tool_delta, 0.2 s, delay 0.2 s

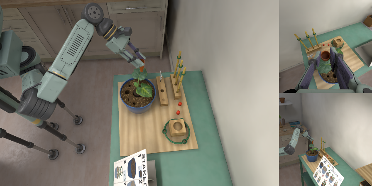R -20 559 480, 66 70 -26, -36 0 -93, 27. Base. Camera 881, -3 87 50, 100 4 0

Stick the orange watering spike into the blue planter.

R450549485523499477491 B500500500
